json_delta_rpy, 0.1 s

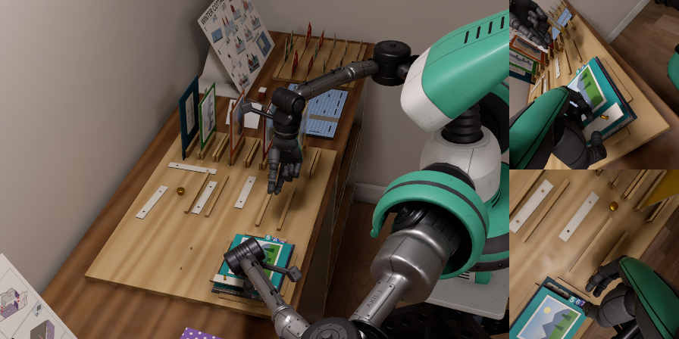R 453 -27 937, -12 69 -71, 13 -70 -70, 15, tips 15 32 125, 24 62 125, 6 62 125, -10 40 66, -21 39 59. L 394 209 846, 15 3 -99, -19 98 0, 8, tips 18 -30 107, 18 -62 108, 7 -44 66, -10 -42 58, -21 -41 53. Base. Camera -58 1115 1923, 35 -72 -60, -90 -44 0

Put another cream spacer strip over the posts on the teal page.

{"left": {"position": {"x": 0.1, "y": 0.0, "z": -2.0}, "grip": 0.07, "thumb": {"thumb_x": 1.0, "thumb_y": 0.0, "thumb_z": 1.0}, "index": {"index_x": 0.0, "index_y": -3.0, "index_z": 2.0}}}
